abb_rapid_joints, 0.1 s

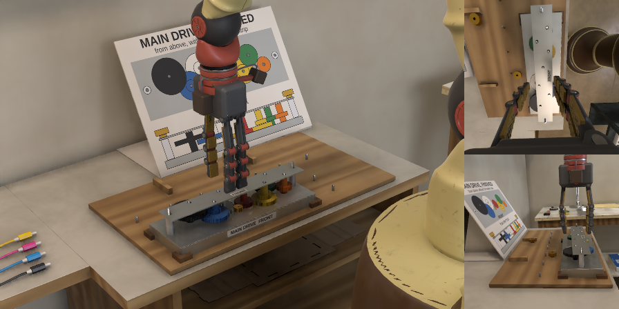R joints 10 14 34 99 -1 33 -83, 536 -94 112, 0 -1 -100, -95 30 0, 56. Torso joints 267. Camera -222 885 732, 54 -72 -43, -81 -59 -3
MoveAbsJ [10.5,13.8,34.2,98.6,-0.6,33.2,-82.6], vmax, fine, tool0;
g_MoveTo 56.4;
Set_torso [266.6];

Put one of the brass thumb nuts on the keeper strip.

MoveAbsJ [14.2,16.8,32.6,94.5,-0.6,36.0,-86.2], vmax, fine, tool0;
g_MoveTo 49.4;
